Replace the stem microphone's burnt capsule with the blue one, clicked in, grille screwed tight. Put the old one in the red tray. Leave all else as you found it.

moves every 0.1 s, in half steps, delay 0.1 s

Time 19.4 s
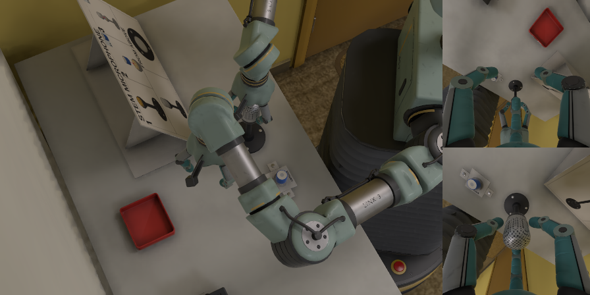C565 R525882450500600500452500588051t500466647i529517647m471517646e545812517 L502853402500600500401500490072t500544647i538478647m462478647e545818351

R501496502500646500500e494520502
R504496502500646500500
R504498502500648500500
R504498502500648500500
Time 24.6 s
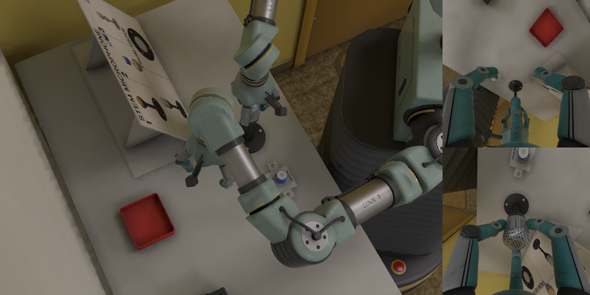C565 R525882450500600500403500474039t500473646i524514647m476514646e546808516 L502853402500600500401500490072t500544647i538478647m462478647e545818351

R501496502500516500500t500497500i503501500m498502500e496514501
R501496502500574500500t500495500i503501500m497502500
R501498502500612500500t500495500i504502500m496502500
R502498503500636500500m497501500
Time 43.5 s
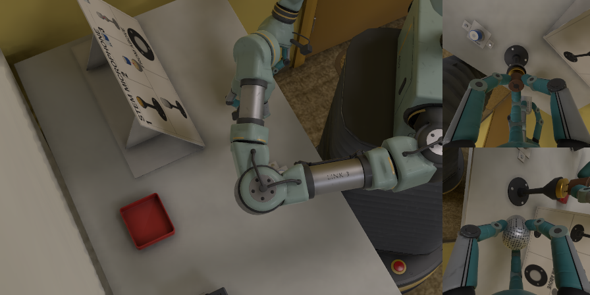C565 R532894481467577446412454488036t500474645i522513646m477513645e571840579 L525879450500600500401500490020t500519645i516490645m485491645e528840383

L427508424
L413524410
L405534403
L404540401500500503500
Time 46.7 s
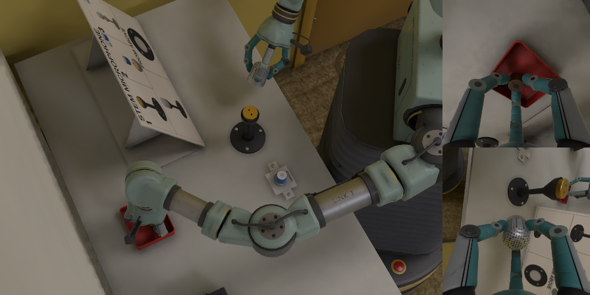C565 R532894481467577446412454488036t500475645i522513646m477513645e571840579 L467914392499600500401499490024t500520645i517489646m483490646e534852366

Li502499500
Rt499532481m538476470 L503498500m499499500
Li502499500m497499500
Lt500502500i502499500m496499500
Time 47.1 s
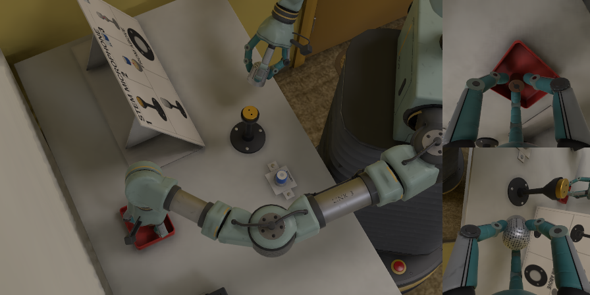C565 R532894481467577446412454488036t500475645i522513646m477513645e571840579 L467914392499600500401499490029t500523645i520488646m482489646e534852366

Lt500502501
Lt500502501i502499500
Li501500501m499499501
hold
Lt500501500
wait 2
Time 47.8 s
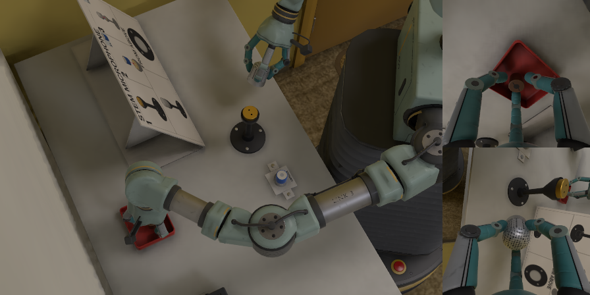C565 R532894481467577446412454488036t500475645i522513646m477513645e571840579 L467914392499600500401499490036t500526646i522487647m478487647e534852366

hold
L504496502
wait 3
L503474500
L507452503
L530436511
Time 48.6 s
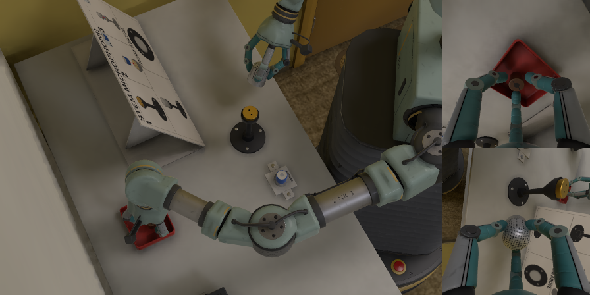C565 R532894481467577446412454488036t500475645i522513646m477513645e571840579 L467913392499600500401499490036t500526646i522487647m478487647e534851366

L558436523
L590452535
L613470543
L629486549e532518448
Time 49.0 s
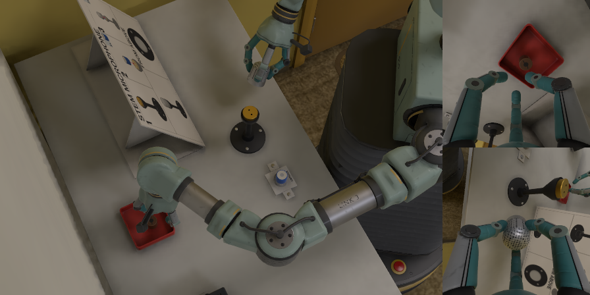C565 R532894481467577446412454488036t500475645i522513646m477513645e571840579 L476903396498600500401498490036t500526646i522487647m478487647e537847360

L636492552500500497500e531520454
L636492552e525518466
L636494552e521518474
L636494552
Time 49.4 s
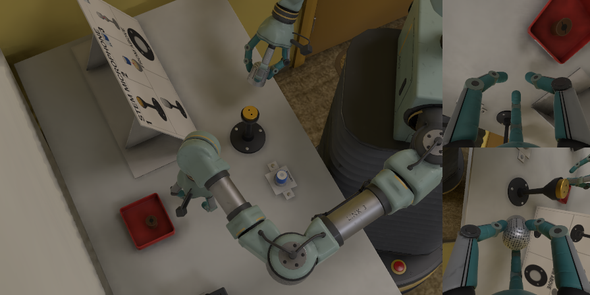C565 R532894481467577446412454488036t500475645i522513646m477513645e571840579 L498902405498600500401498490036t500526646i522487647m478487647e542849351

L636494552
L636494549
L636494549
Rt499532482m539477470 L636494549
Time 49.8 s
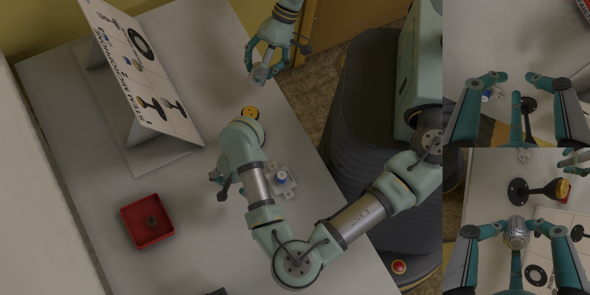C565 R532894481467577446412454488036t500475645i522513646m477513645e571840579 L519901413499600500401498490036t500526646i522487647m478487647e545851348

L631494545
L611494537500500497500
L585496528
L550496516
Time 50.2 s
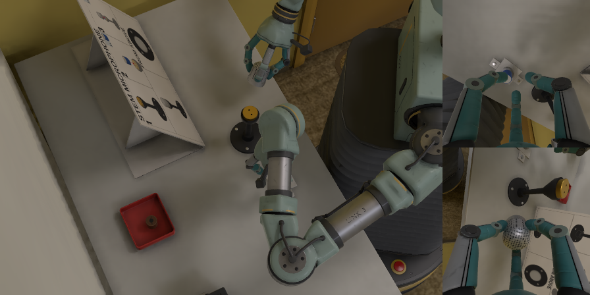C565 R532894481467577446412454488036t500475645i522513646m477513645e571840579 L540901420499600500401499490036t500526646i522487647m478487647e543854351

hold
hold
hold
L503498500
hold
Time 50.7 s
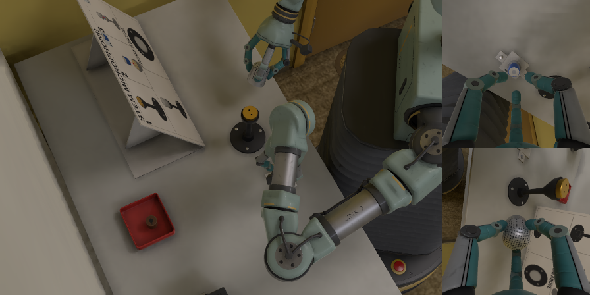C565 R532894481467577446412454488036t500475645i522513646m477513645e571840579 L544901422500600500401500490036t500526646i522487647m478487647e542855353

L504508499t500501501i501499500m499500500
L506530498
L508548497t500501500
L508556497
L507552495t500494500i495503500m505503500
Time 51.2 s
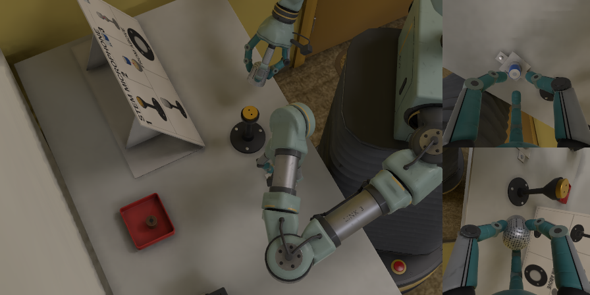C565 R532894481467577446412454488036t500475645i522513646m477513645e571840579 L544905422500600500401500490038t500527647i523487647m477487647e542858353

Rt499532482i463480474m539476469 L503546498t500489500
L502534499t500495500m505503500
L503520500t500494500i495503500m506503500
Lt500495498i493504497m507504497
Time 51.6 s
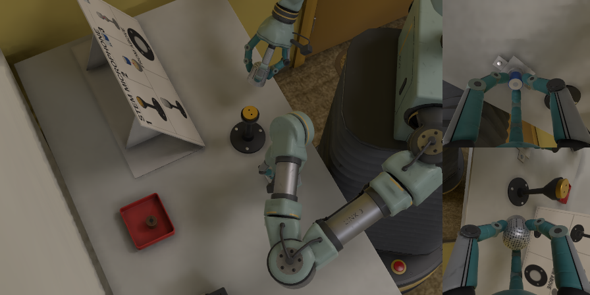C565 R532894481467577446412454488036t500475645i522513646m477513645e571840579 L545913421500600500401500490026t500519647i519489647m481489647e544863352

Lt500487494i483510491m516509491
Lt500483491i478513486m521512486
Lt500485492i480511488m519510488
Lt500486493i481511489m518510490
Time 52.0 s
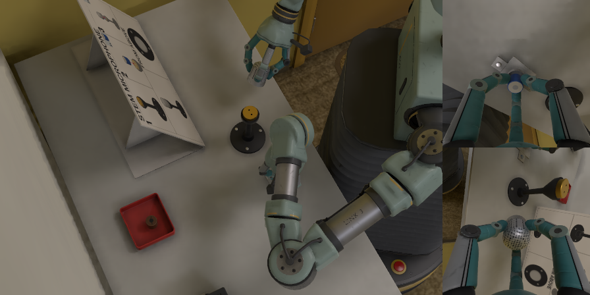C565 R532894481467577446412454488036t500475645i522513646m477513645e571840579 L545914421500600500401500490021t500517646i517490646m484491646e545864352

Li480512488m519510489
L503494500t500484492i479513487m520511488
L503478500
L501458502t500484491i478513486m521511487
L493432507
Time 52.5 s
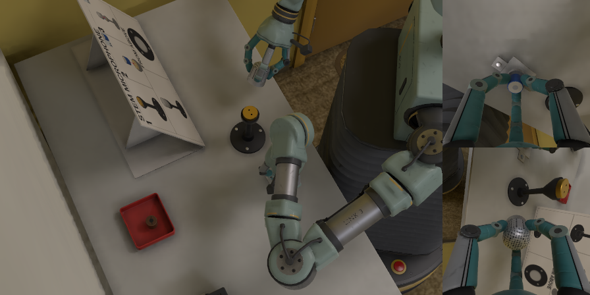C565 R532894481467577446412454488036t500475645i522513646m477513645e571840579 L545913421500600500401500490021t500517646i517490646m484491646e545863352

L485410513t500483491i477513485m522512486
L477392519t500482490i476514484m523513485
L470378523t500481489i474515482m525514483
L467372530t500480489i473516482m526514483
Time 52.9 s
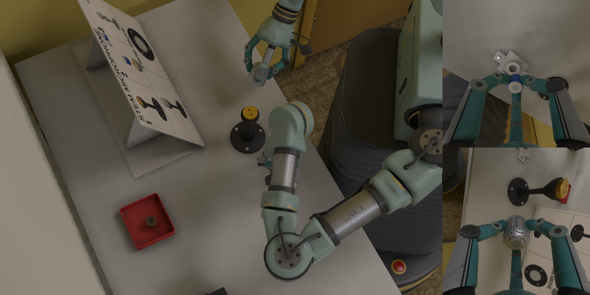C565 R532894481467577446412454488036t500475645i522513646m477513645e571840579 L543901423500600500401500490021t500517646i517490646m484491646e541855354

L464372540i473516481m527514482
L462386561t500479488
Rt499532481m538475469 L457404581
L452438599
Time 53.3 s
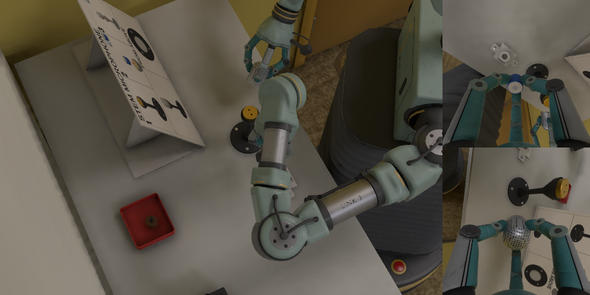C565 R532894481467577446412454488036t500475645i522513646m477513645e571840579 L536881429500600500401500490020t500517645i516490646m484491646e535841362

L448470607
Rt499532481m538476470 L456494594
L465504573e479506575
L481504543e488512542
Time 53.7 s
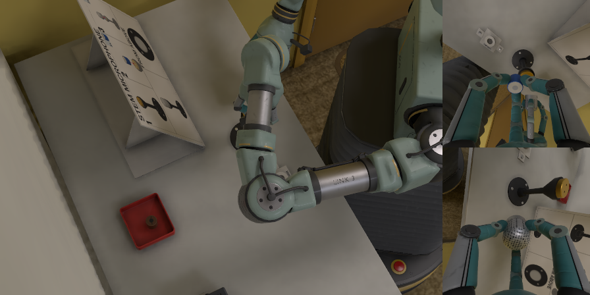C565 R532894481467577446412454488036t500475645i522513646m477513645e571840579 L528874445501600499401501490020t500516645i516490646m484491646e529834378

Le495508521
hold
L502500499
R502496499
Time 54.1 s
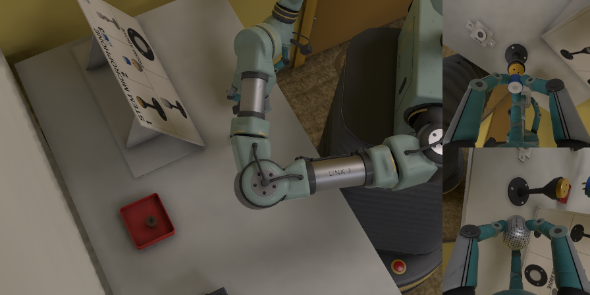C565 R532894481467577446412454488036t500475645i522513646m477513645e571840579 L525874451500600500401500490020t500516645i516490646m484491646e528835383

hold
hold
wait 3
L500498497500522500500
L500498497500548500500
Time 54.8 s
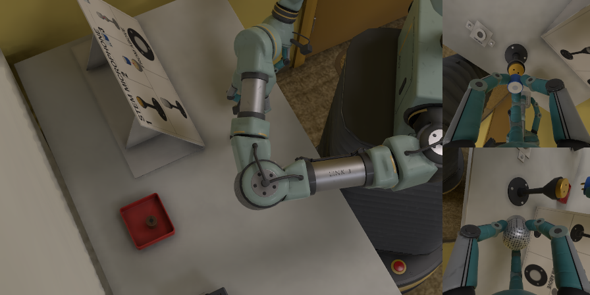C565 R532894481467577446412454488036t500475645i522513646m477513645e571840579 L525875451500600500400500490020t500516645i516490646m484491646e528835383

L500498497500582500500
L503498498500604500500
L503498498500620500500
L503496498500624500500e504476495
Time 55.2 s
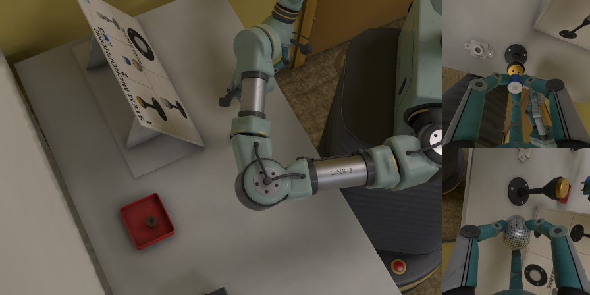C565 R532894481467577446412454488036t500475645i522513646m477513645e571840579 L525875450500600500406500535020t500516645i516490646m484491646e528832382

L502498499500610500500
Rt499532482i464479475 L502498499500590500500
L502500499500562500500
L502500499500542500500
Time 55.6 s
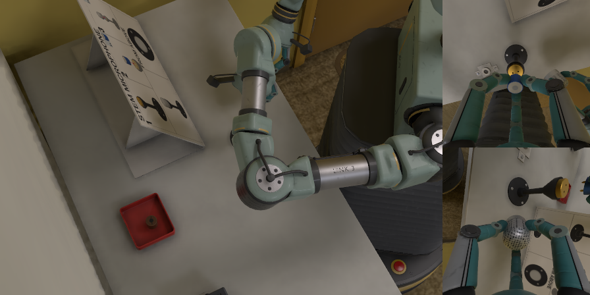C565 R532894481467577446412454488036t500475645i522513646m477513645e571840579 L525875450500600500443500582020t500516645i516490646m484491646e529828382

L502500499500526500500
L502500499500518500500
L502500499500512500500
hold
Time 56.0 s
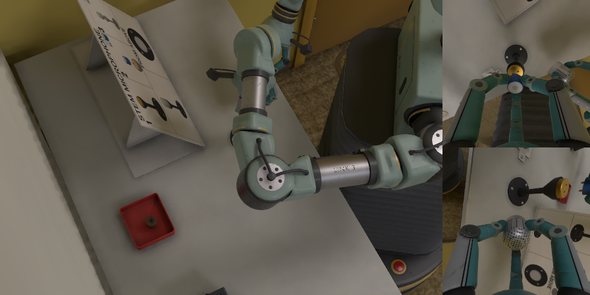C565 R532894481467577446412454488036t500475645i522513646m477513645e571840579 L525875450500600499456501590020t500516645i516490646m484491646e529827382

hold
Li472516480m528513482
hold
hold
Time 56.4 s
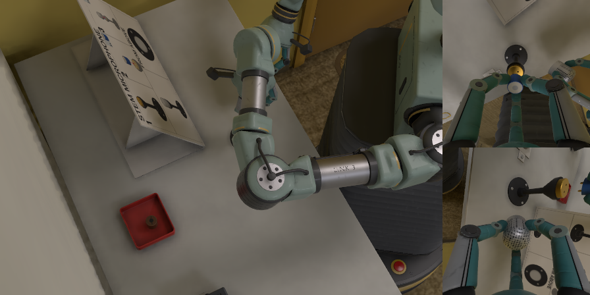C565 R532894481467577446412454488036t500475645i522513646m477513645e571840579 L525875450500600499458501591020t500516645i516490646m484491646e529826382

L502510499
L502522499
L502530499
L503526498
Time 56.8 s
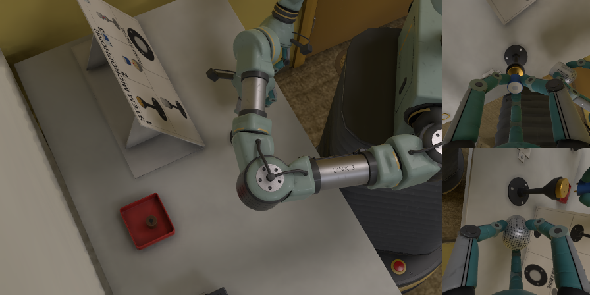C565 R532894481467577446412454488036t500475645i522513646m477513645e571840579 L525878451500600499458501591020t500516645i517490646m484491646e529827381

Rt499532482m539476469 L503520498
L502516499
L503512500
L503512500
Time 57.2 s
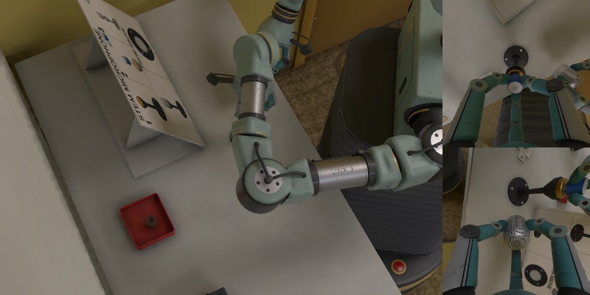C565 R532894481467577446412454488036t500475645i522513646m477513645e571840579 L525881450500600499458501591020t500516645i516490646m484491646e529830381

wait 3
L502508499i471517480m528514481
L502512499
L503516498
L503520498
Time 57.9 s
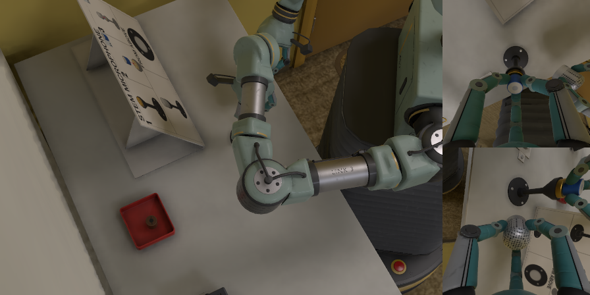C565 R532894481467577446412454488036t500475645i522513646m477513645e571840579 L525882451500600500458500591020t500516645i516490646m484491646e528831381

Lt500479488i470517478m529515480
Lt500478487i470518478m528517479
Lt500477487m529517479
Lt500477486i469519477m530518478
Lt500476485i468519476m531518476
hold
L502514499
L502510499t500475485i467519475
L502506499t500487494i482511490m518510490
L502502499t500501500i499500500m501500500
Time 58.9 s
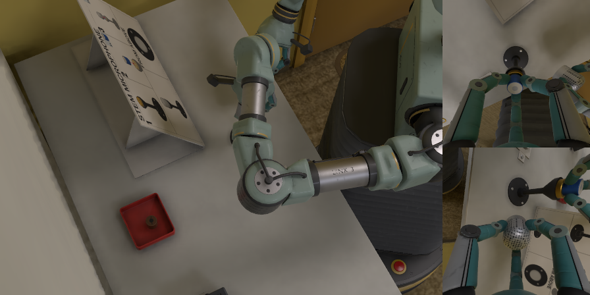C565 R532894481467577446412454488036t500475645i522513646m477513645e571840579 L525883451500600500458500591020t500516645i517490646m484491645e528832381

L502500499t500502500i501500500m499500500
Lt500503500i502499500m498499500
R500490493504500499500 L503488498t500503500i502499500m498499500
R497476482510496498500 L503468498t500506500i504498500m496498500
R494456467523492494500 L503446493t500506501i505498500m495497500
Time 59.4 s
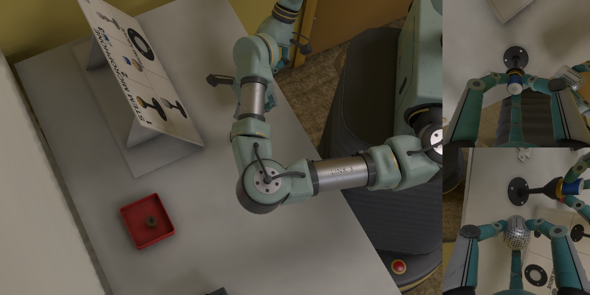C565 R531894481467578446412454488036t500475645i522513646m477513645e571840579 L525883451500600499458501591026t500519645i519488646m481489646e528831381

R491436455532488490500 L499434484t500505501i503499500
R488424445540486487500 L490438458t500503501
R487416439543484485500 L479454424t500502501m499500501
R487418436543482482500 L471470396m500500501
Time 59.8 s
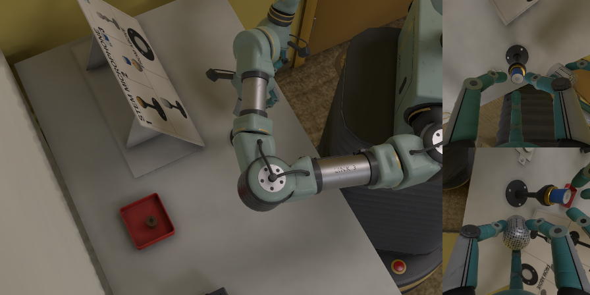C565 R530886475473586457411461477036t500475645i522513646m477513645e562827568 L524874449500600499458500591037t500525646i523487646m477486646e530825379

R486422431543482482500 L466480378
R486436424542480480500 L466482370
R485456415541480479500 L465484369
R487476414538482478500 L466484370
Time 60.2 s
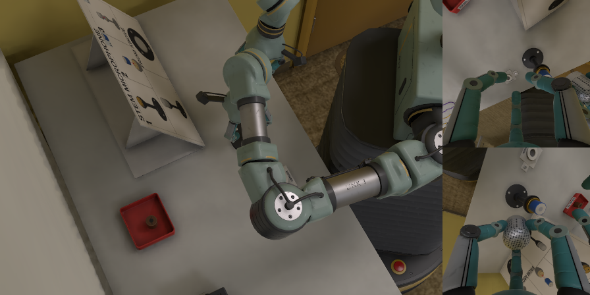C565 R528874465486596478411478460036t500475645i522513646m477513645e554808546 L519870430500600500458500591038t500527647i523487646m477486647e537822363

R490492422535484480500 L465484373e555502415
R492508440525488487500 L468484388
R498526462514492493500 L476488412
R500540483506498498500 L484490443
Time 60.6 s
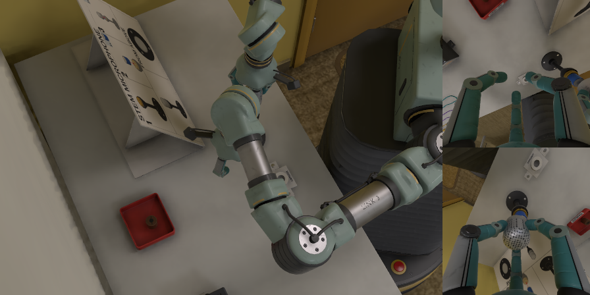C565 R526871452499600497414497449036t500475645i522513646m477513645e549802520 L513868409500600500458500591038t500527647i523487646m477487647e546821348

R502544496500506500500
R501540502498514501500
R501530502498524501500 L502496499
R503522500500530500500t499531482i464481475m538475469
